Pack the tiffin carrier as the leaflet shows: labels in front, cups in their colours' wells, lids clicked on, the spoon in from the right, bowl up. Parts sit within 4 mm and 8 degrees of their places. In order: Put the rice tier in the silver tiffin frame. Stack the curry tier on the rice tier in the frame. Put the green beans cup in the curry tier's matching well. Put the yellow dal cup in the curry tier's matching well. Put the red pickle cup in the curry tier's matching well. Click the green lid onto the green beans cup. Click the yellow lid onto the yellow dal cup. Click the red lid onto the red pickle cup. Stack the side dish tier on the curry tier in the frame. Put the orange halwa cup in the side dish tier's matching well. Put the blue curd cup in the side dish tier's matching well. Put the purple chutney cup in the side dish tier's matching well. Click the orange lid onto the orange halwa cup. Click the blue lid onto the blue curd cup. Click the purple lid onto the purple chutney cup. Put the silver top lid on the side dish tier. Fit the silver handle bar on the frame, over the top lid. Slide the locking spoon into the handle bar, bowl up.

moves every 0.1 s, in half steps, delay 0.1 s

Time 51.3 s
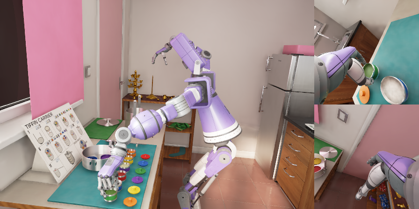C514 R511535752500600500405500531096t515488623i521606624m504606625r487607622e602518741 L463641456519597485558501581030t515485624i514425625m506457564r490457557e531567515

L452446557501484498500
L443458573501480498500
L440466587500478500500
L443472590500476500500
L449478590501478498500
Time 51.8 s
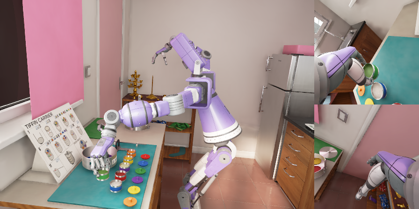C514 R511535752500600500405500531096t515488623i521606624m504606625r487607622e602518741 L451628472521597489545501589030t515485624i514425625m506456563r490457556e524566518

L451480597501482498500
L459484598500486500500e452488534
L466486603500488500500e463490532
L480488605e473496522
L491492605e484496516
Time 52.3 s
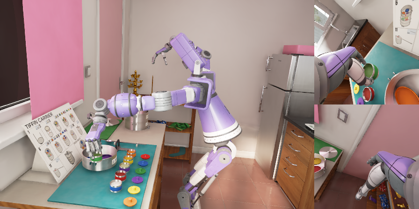C514 R511535752500600500405500531096t515488623i521606624m504606625r487607622e602518741 L439623499523597492530501595030t515485624i514425625m506456563r490457556e511564527

L500494608501504498500t500477496e490492511
L510496610501510498500
L519498608503514499500
L527500605503518499500
L531500604503520499500
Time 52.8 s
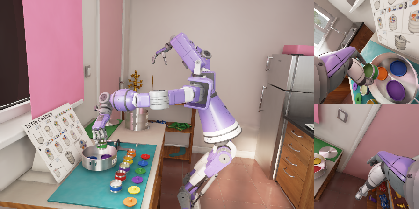C514 R511535752500600500405500531096t515488623i521606624m504606625r487607622e602518741 L440621528522597491535501594030t514485624i514425625m506456563r490457556e509564529

L536502604501524498500
L538504602501526498500e491496507
L540504605503528499500
L541504601503528499500
L543504602501530498500
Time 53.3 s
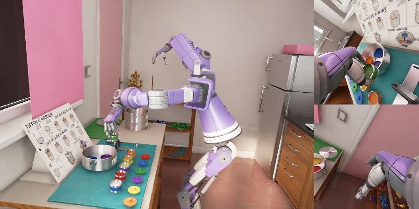C514 R511536752500600500405500532096t515488623i521606624m504606625r487607622e602518741 L449622556519597486555501583030t514485624i514425625m506456563r490457556e507564531

L543504602501532498500
L543504602501532498500e472498532
L543504602501532498500e467496541
L541504601501534498500e465498547
L542506599501534498500e463494557
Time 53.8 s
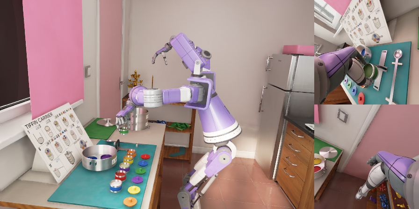C514 R511535752500600500405500531096t515488623i521606624m504606625r487607622e602518741 L461623584515597481577501563030t514485624i514425625m506456563r490457556e500564539

L541506601503534499500e462474567
L542506604503534499500e460456577
L542508599501534498500e464462585
L540508597500536500500e470482585
L538512592500534500500e475500576
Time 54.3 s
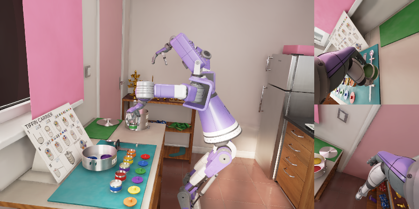C514 R511536752500600500405500531096t515488623i521606624m504606625r487607622e602518741 L472625611508597477594500535030t514485624i514425625m506456563r490457556e489557559

L532516573503528499500e485508562
L520518547503518499500
L510512525501510498500
hold
hold
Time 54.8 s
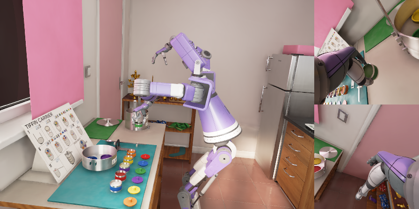C514 R511535752500600500405500531096t515488623i521606624m504606625r487607622e602518741 L479628628503597476599500514030t514485624i514425625m506456563r490457556e485558573

L499498497502500501500
hold
L500500500
B500500501
B501496511
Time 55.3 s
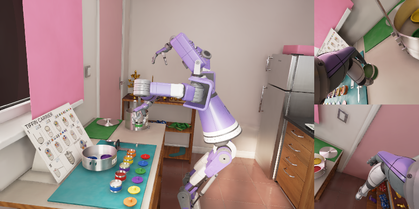C514 R511535752500600500405500531096t515488623i521606624m504606625r487607622e602518741 L479628628503597477599500514030t514485624i514425625m506456563r490457556e485558573

B502489528
B502482545
B503478555
B503478555
B503482545
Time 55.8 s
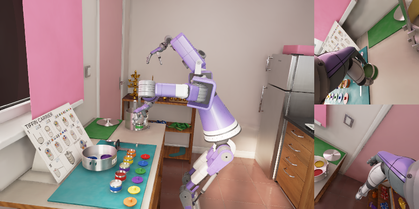C514 R497535748500600500402500520096t515488623i521606624m504606625r487607622e589518748 L481628621506597477597500525030t514485624i514425625m506456563r490457556e494558567

B502489528
hold
hold
hold
Lt502477496
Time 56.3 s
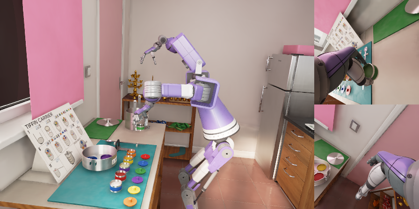C514 R487535744500600500401500511096t515488623i521606624m504606625r487607622e579518753 L483628616508597478594500534030t514485624i514425625m506456563r490457556e500558564

hold
hold
hold
L502480507500502500500
L503462520e497464516
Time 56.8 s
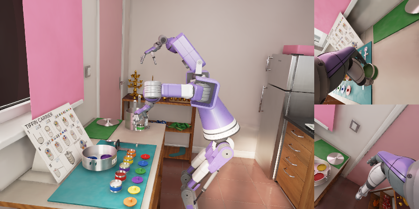C514 R488535744500600500401500511096t515488623i521606624m504606625r487607622e579518753 L483628616508597478594500534030t514485624i514425625m506456563r490457556e500558564

L509450546500506500500e492430546
L512446568500508500500e491424569
L517446580500508500500e492436582
L520452588500510500500e498444584
L522458588500512500500e500462585
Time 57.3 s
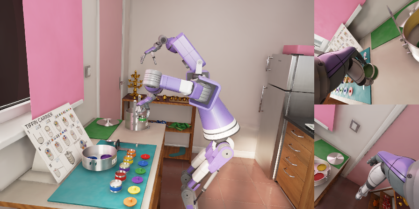C514 R488535744500600500401500511096t515488623i521606624m504606625r487607622e579518753 L485616630507597477596500529030t514485624i514425625m506456563r490457556e499543577

L523462591498514499500e501474581
L521462592500516500500e505478576
L515466590501516498500e508484568
L495460587500514500500
L474458582500512500500
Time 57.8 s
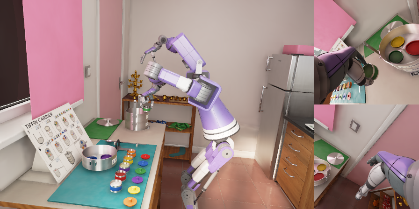C514 R488536744500600500401500511096t515488623i521606624m504606625r487607622e579518753 L491605655504597476599500516030t514485624i514425625m506456563r490457556e500536599

L451474568502510501500
L436496556502506501500e498526537
L443540537e481568525
L461578520502502501500e475602512
L480596508t503477496e477616505
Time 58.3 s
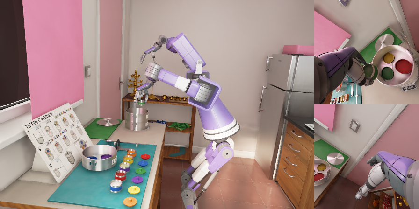C514 R488535744500600500401500511096t515488623i521606624m504606625r487607622e579518753 L479602672503597476600499509030t514485624i514425625m506456563r490457556e500541611

L494592500e486610497
L499576497e494586494
L501552498e499552497
L501528498
hold
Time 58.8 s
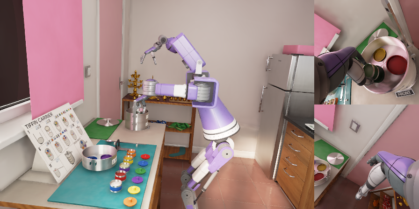C514 R488535744500600500401500511096t515488623i521606624m504606625r487607622e579518753 L476624673502597476600499508030t515485624i514425625m506456563r490457556e496566612

hold
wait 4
L500502500
L500506500e501512503
L500510500497502501500e502522501
L500512500e502522501
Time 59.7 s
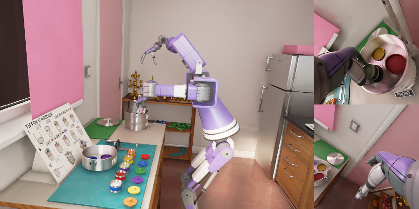C514 R488535744500600500401500511096t515488623i521606624m504606625r487607622e579518753 L476626673502597476600500508030t515485624i514425625m506456563r490457556e496568611

L500512500e501518498
L500510500
L500512500
L502512501
L502510501t500477496
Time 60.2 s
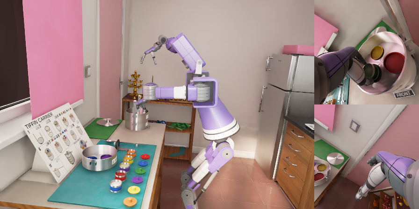C514 R488535744500600500401500511096t515488623i521606624m504606625r487607622e579518753 L476629673501597475600500507030t515485624i514425625m506456563r490457556e497572611

L500510500
L500500500
hold
hold
hold
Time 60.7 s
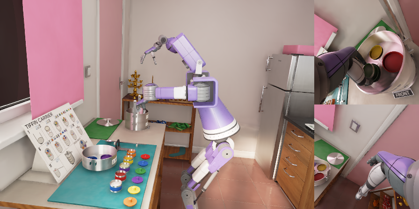C514 R488535744500600500401500511096t515488623i521606624m504606625r487607622e579518753 L476630673501597475600500507030t514485624i514425625m506456563r490457556e497572612

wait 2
Lt502482497i503518496
Lt501493499i501507499
Lt500501500i500499500
hold
Lt500501500i500498500
Lt500502500i500498500
Lt500504500i500494500m500500501r500501501
Lt501504500i500494500m500501505r500502505
Lt501502500m500500506r500503506
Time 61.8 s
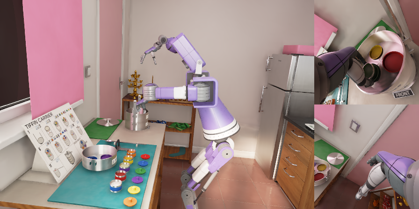C514 R488535744500600500401500511096t515488623i521606624m504606625r487607622e579518753 L476630673501597475600500507036t514489624i514420625m506456563r490457556e497572612

Lt501500500m500500506r500502507
Lm500500506r500501505
Lr500500504
L500498500m500500503
L500478500
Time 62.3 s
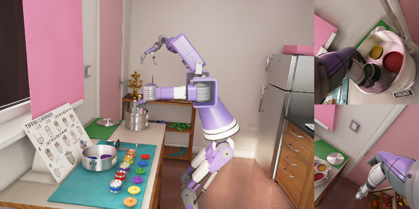C514 R488535744500600500401500511096t515488623i521606624m504606625r487607622e579518753 L476630673501597475600500507040t515491624i514416625m506456573r490460565e497573612

L501454498m500500501e496462499
L501426498e496424499
L499404497500498500500e501404498
L500392494e508394496
L501392485501498498500e514390484
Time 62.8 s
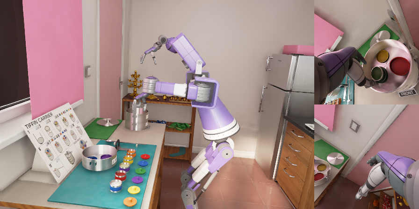C514 R488535744500600500401500511096t515488623i521606624m504606625r487607622e579518753 L476615672501597475600501508040t515491624i514416625m506456574r490460566e496558611

Re502500501 L499396472501496498500e519396475
L498402457500494500500e520412460
L497418435500492500500e519426445
L497442416498490499500e519440428
L496470403498488499500e515462416
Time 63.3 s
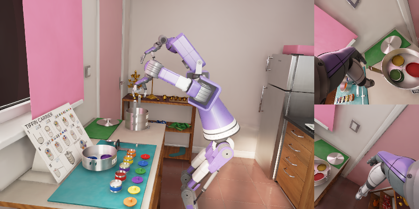C514 R488535744500600500401500511096t515488623i521606624m504606625r487607622e579518753 L476588663502597476599501512040t515491624i514416625m506456574r490460566e501532602

L496498397501488498500e506492409
L495518394501488498500e505508408
L496532397498488499500
L496542397498486499500
L496546403498486499500
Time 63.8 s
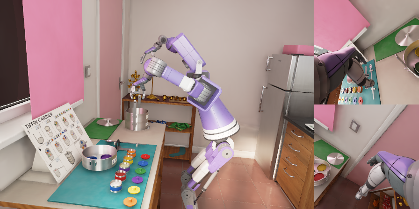C514 R488535744500600500401500511096t515488623i521606624m504606625r487607622e579518753 L475588635505597477597500523040t515491624i514416625m506456574r490460566e504530577

L494548401498486499500
L492548402500484500500e522530425
L492548402500482500500e528526425
L490546401500480500500e531528428
L489542399500478500500
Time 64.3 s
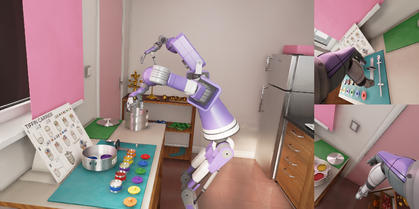C514 R488535744500600500401500511096t515488623i521606624m504606625r487607622e579518753 L473600608509597478593500537040t515491624i514416625m506456574r490460566e509538555

L488540401500476500500
L489538399498474499500
L489536397498472499500e539528448
L494538396500474500500e543534449
L496538397499476502500e544536452
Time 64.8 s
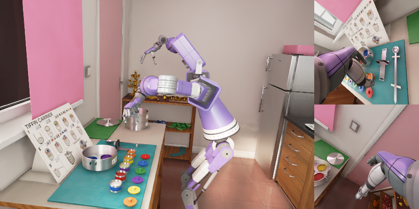C514 R488535744500600500401500511096t515488623i521606624m504606625r487607622e579518753 L471611580514597480582499557040t515491624i514416625m506456574r490460566e519547538

L501540399500478500500e545532456
L501542399500478500500e547528461
L505546400498480499500e546528465
L506548403497484501500e542526472
L507552407499484502500
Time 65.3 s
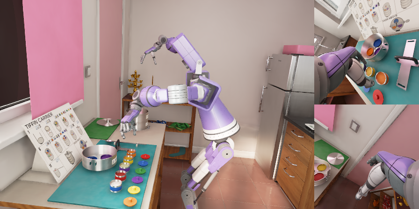C514 R488535744500600500401500511096t515488623i521606624m504606625r487607622e579518753 L471623552519597484568499573040t515491624i514416625m506456574r490460566e532556527

L506556415499484502500
L505554444499488502500
L502546477500494500500
L500528494
hold
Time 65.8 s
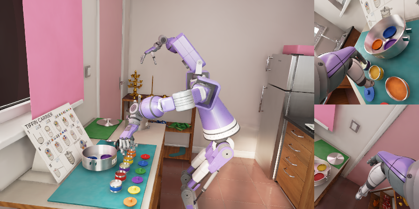C514 R488535744500600500401500511096t515488623i521606624m504606625r487607622e579518753 L473637534520597486559499581040t515491624i514416625m506456574r490460566e537562523

hold
hold
hold
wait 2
L499516502t500501500i500498500
L499530504499500502500
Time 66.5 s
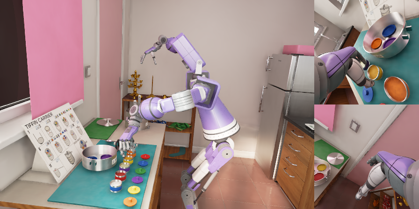C514 R488535744500600500401500511096t515488623i521606624m504606625r487607622e579518753 L473639534520597486559500581040t515491624i514416625m506456574r490460566e537562523

L499534502
L500528500t500501500
L500518500
hold
hold
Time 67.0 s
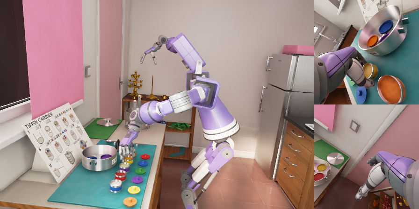C514 R488535744500600500401500511096t515488623i521606624m504606625r487607622e579518753 L472646534519597486559500581042t515492624i514414625m506456574r490460566e535564525

hold
Lt500495500i501506500
Lt500489500i501512500
Lt500497500i500504500
Lt501491499i501508499m500500498r500500498
Lt501484498i501515498m500500497r500500497
Lt501480497i502520497m500500497
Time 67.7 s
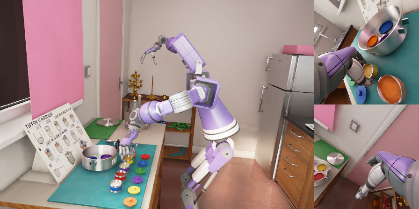C514 R488535744500600500401500511096t515488623i521606624m504606625r487607622e579518753 L472646534519597486559500581032t515486624i515421625m506456574r490460565e535564525

Lm500500497r500500497
Lt501477496i502522496m500500497r500500497
Lm500500497
Lt502477495m500500497r500499497
Lm500500497
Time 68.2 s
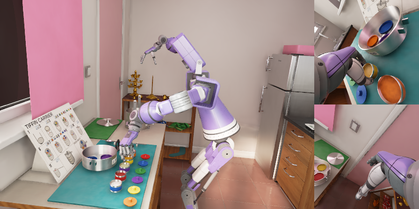C514 R488535744500600500401500511096t515488623i521606624m504606625r487607622e579518753 L472646534519597486559500581030t515484624i515423625m506456569r490460561e535564525

hold
L500490500i503522495m500500497r500499498
L500472500
L499452508500506500500
L498440525500518500500m500499498r500499498
